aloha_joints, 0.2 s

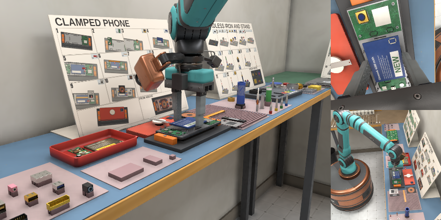R joints 53 12 97 0 70 -131, 481 -566 47, 0 -1 -100, -98 21 0, 55. Camera 179 99 248, 47 -85 -24, -88 -48 -1
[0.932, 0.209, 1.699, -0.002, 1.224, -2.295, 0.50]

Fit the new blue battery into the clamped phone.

[0.932, 0.211, 1.709, -0.002, 1.212, -2.295, 0.45]
